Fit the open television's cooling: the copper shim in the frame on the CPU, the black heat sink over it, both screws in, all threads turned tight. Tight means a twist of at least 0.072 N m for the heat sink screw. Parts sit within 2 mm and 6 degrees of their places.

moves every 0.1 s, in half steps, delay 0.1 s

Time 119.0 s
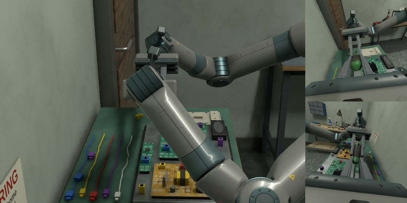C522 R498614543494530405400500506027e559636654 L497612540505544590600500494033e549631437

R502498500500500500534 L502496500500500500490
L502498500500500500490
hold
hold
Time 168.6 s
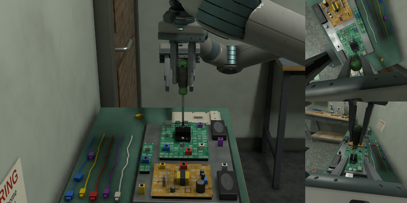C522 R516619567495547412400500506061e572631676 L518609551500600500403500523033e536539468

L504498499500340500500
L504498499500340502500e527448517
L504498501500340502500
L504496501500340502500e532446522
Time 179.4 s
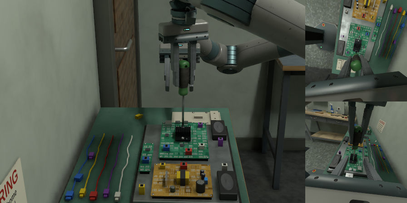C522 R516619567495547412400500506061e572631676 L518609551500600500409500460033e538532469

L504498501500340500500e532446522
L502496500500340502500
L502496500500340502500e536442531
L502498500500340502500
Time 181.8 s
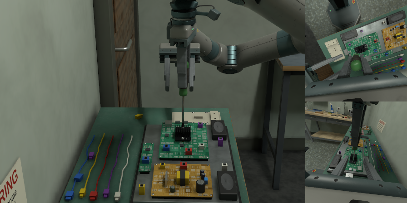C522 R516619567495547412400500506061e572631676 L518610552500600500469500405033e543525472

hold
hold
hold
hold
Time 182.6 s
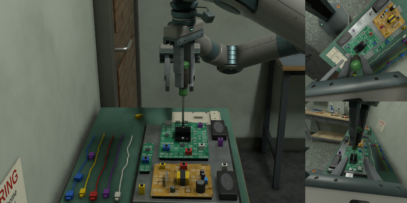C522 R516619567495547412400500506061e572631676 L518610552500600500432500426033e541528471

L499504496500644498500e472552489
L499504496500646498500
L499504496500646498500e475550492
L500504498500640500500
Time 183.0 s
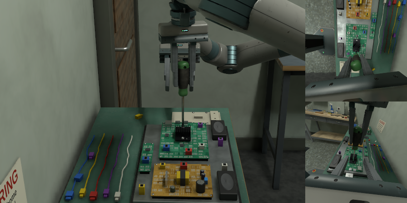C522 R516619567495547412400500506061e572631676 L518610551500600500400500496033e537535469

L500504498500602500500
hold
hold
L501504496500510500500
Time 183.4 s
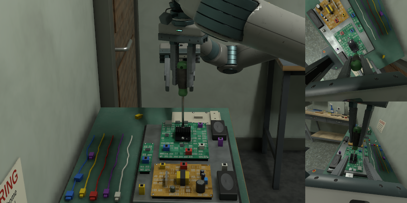C522 R516619567495547412400500506061e572631676 L518610551500600500411500546033e534541468

hold
hold
hold
L500504498498546500500
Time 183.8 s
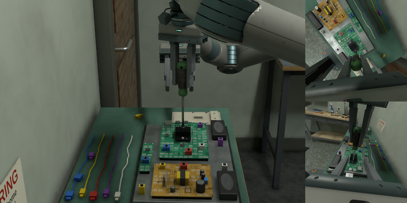C522 R516619567495547412400500506061e572631676 L518610551500600500412500548033e534541468

L500504498498592500500e487530501
L500504498499630498500
L500504498500644498500e484542500
L500504498500650498500
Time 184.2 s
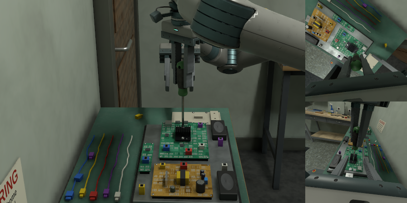C522 R516619567495547412400500506061e572631676 L518610552500600499444500583033e533544468

L500504498500652498500
L502504499499652498500e485544504
L502504499499652498500
L502504499498650500500e486540505
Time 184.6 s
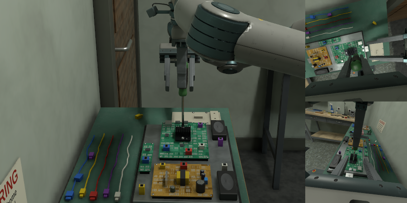C522 R516619567495547412400500506061e572631676 L517610552500600500523500597033e531551469

L503502497500644500500
L503498497500606500500e493522502
L501494496500554500500
L501494496498478500500
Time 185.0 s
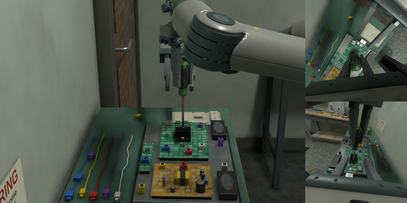C522 R516619567495547412400500506061e572631676 L518610552500600500581500559033e529556469

L501494496498416500500
L501494494498372501500e509470498
L501496494498352501500
L501496494500344502500e514460495
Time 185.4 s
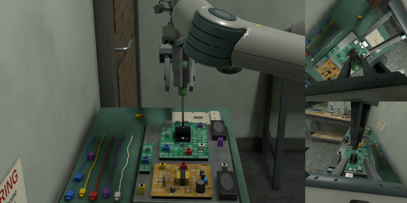C522 R516619567495547412400500506061e572631676 L518610552500600500549500587033e530554469

L501498494500342502500
L503498495500340502500e515460497
L503498497500340502500
L505498497500340502500e518456502
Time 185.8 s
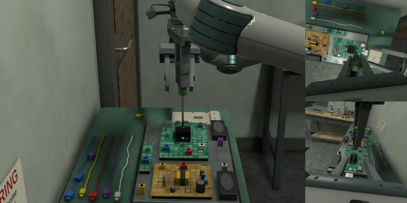C522 R516619567495547412400500506061e572631676 L518609551500600500464500593033e532547468

L505498497500340502500
L505498497500340502500e519454505
L505498497500340500500
L505498497500340500500e522452510
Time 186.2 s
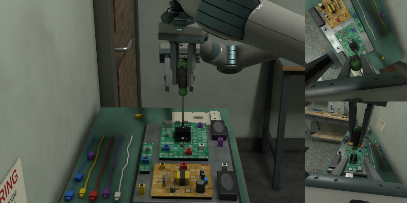C522 R516619567495547412400500506061e572631676 L518610551500600500405500531033e535540468

L504498499500340500500
L504496499500340502500e525448514
L504496499500340502500e526448519
L504498501500340502500
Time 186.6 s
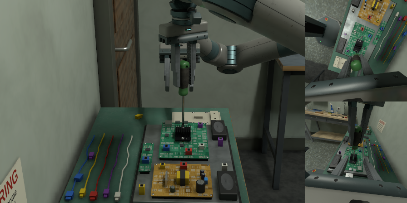C522 R516619567495547412400500506061e572631676 L518610551500600500416500445033e539532469

L504498501500340502500e529448524
L502498500500340500500e533446526
L502496500500340502500
L502498500500340502500e537444536
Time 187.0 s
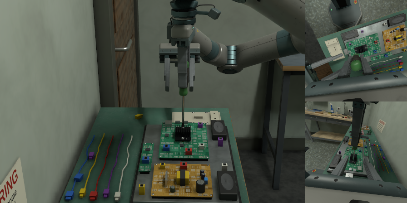C522 R516619567495547412400500506061e572631676 L519610552500600500490500401033e544523473

L500498500500344502500
L500502500500384502500e527462531
L500506498500432502500
hold
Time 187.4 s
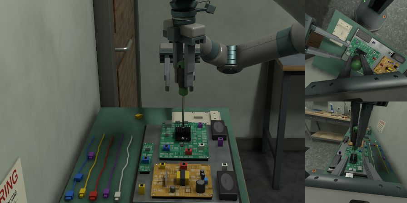C522 R516619567495547412400500506061e572631676 L518610552500600500563500422033e550514478

L501504496
hold
L501504496
hold
hold
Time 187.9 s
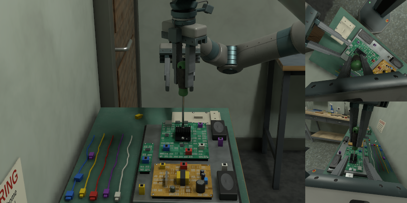C522 R516619567495547412400500506061e572631676 L518610552500600500568500427033e551513479

L503504497500548500500
L503502495500594500500e470538478
L501502494500628498500
L501502494500636498500
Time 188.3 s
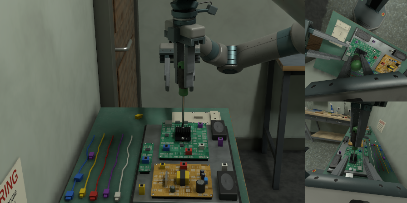C522 R516619567495547412400500506061e572631676 L519610552500600500545500411033e549515478

L501502494500626498500e465552475
L501502494500610500500
L503502495500598500500
L503502495500592500500
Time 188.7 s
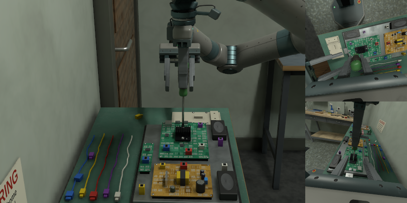C522 R516619567495547412400500506061e572631676 L518610552500600500481500402033e544522473

L501502496498592500500e478538490
L501502496498588500500
L501502496498574500500
L501502496500556500500
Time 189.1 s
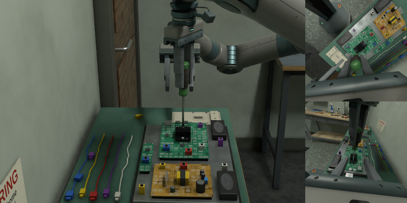C522 R516619567495547412400500506061e572631676 L518610552500600500437500422033e541528471

L501502496500542500500
L501502496500534500500
L501502496500532500500e492512500
L501502496498534500500
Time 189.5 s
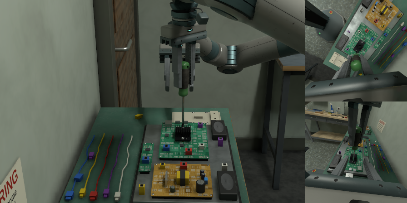C522 R516619567495547412400500506061e572631676 L518610551500600500421500439033e539531470

L501502496498550500500
L501502496498568500500
L501502496500580500500e485532494
L501502496500584500500
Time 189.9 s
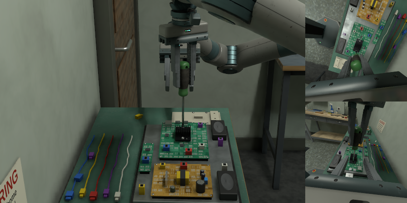C522 R516619567495547412400500506061e572631676 L518610551500600500407500463033e538533469

L501502496500572500500
L501502496498556500500
L501502496498542500500
L501502496498534500500
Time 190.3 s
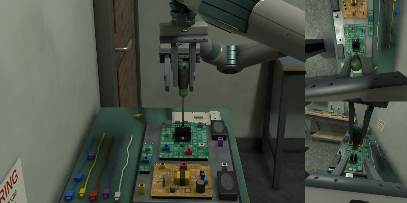C522 R516619567495547412400500506061e572631676 L518610551500600500400500499033e537537469

L501502496500532500500e494510499
L501502496500534500500
L501502496500550500500
L501502496498568500500
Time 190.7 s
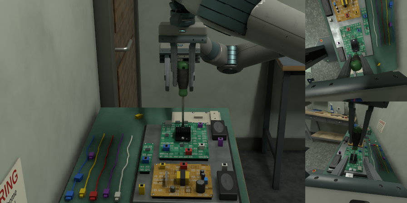C522 R516619567495547412400500506061e572631676 L518610551500600500401500516033e536538468

L501502496498580500500
L501502496498584500500e488528499
L501502496498572500500
L501502496498556500500
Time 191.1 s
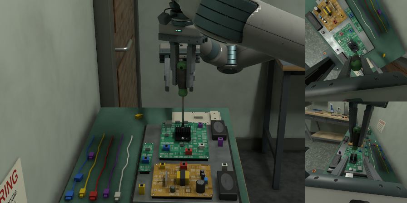C522 R516619567495547412400500506061e572631676 L518610551500600500416500554033e534541468

L502498499500484500500
hold
hold
hold
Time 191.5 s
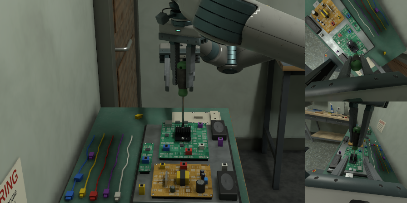C522 R516619567495547412400500506061e572631676 L518610551500600500416500554033e534542468

hold
L502498499500516500500
L500500498500534500500
L500500498500550500500e494516501
